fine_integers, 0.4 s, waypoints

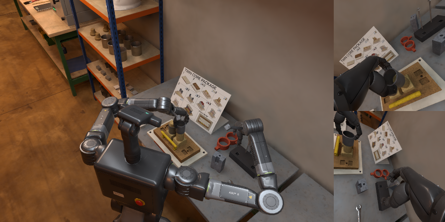R 373 -390 1165, 0 0 -100, 95 31 -1, 56, tips 15 11 125, 24 82 126, 7 82 126, -10 41 66, -21 39 59. L 458 -65 1070, 0 -1 -100, -83 55 0, 49, tips 15 -14 124, 24 -78 125, 6 -78 125, -10 -43 56, -22 -42 51. Base. Camera -564 -357 2185, 68 25 -69, 34 -94 0
37348,-39050,116538,-18488,-25388,91,5642,1503,1073,12456,2376,8188,12567,671,8243,12564,-984,4053,6572,-2103,3935,5938,45751,-6510,107040,14802,-27650,125,4872,1474,-1439,12404,2391,-7819,12510,637,-7802,12492,-983,-4302,5575,-2172,-4157,5072,0,0,0

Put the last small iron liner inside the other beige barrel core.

37289,-39076,116548,-18461,-25476,11,5596,1510,1039,12454,2374,8204,12568,668,8253,12564,-987,4051,6574,-2153,3934,5907,45750,-6460,106713,14681,-27749,-53,3503,1634,-3159,12115,2285,-6900,12390,630,-6877,12282,-995,-4327,5563,-2100,-4078,5140,0,-10,4
